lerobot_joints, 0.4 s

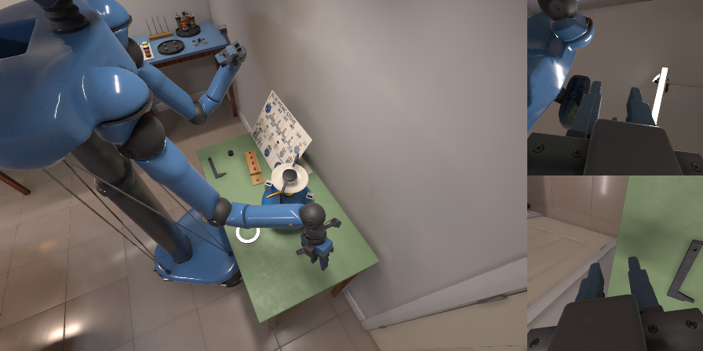R joints 36 15 97 -17 -98 120, 443 -555 188, 3 -37 -93, -34 87 -36, 32. L joints 4 22 118 131 -89 117, 385 69 639, -43 -79 44, 86 -22 45, 33. Torso joints 705. Base. Camera 196 -726 1046, 21 56 -80, 91 -40 -4
{"right_j1.pos": 35.7, "right_j2.pos": 15.3, "right_j3.pos": 97.0, "right_j4.pos": -16.8, "right_j5.pos": -97.5, "right_j6.pos": 119.7, "right_grip.pos": 34, "left_j1.pos": 4.3, "left_j2.pos": 21.5, "left_j3.pos": 117.9, "left_j4.pos": 130.9, "left_j5.pos": -89.3, "left_j6.pos": 116.7, "left_grip.pos": 35, "t1.pos": 705.2, "forward.pos": 0.0, "left.pos": 0.0, "turn_left.pos": 0.0}

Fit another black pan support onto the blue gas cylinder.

{"right_j1.pos": 32.6, "right_j2.pos": 18.0, "right_j3.pos": 82.0, "right_j4.pos": -5.5, "right_j5.pos": -95.2, "right_j6.pos": 141.3, "right_grip.pos": 34, "left_j1.pos": 4.3, "left_j2.pos": 21.5, "left_j3.pos": 117.9, "left_j4.pos": 131.0, "left_j5.pos": -89.3, "left_j6.pos": 116.7, "left_grip.pos": 35, "t1.pos": 705.2, "forward.pos": 0.0, "left.pos": 0.0, "turn_left.pos": 0.0}
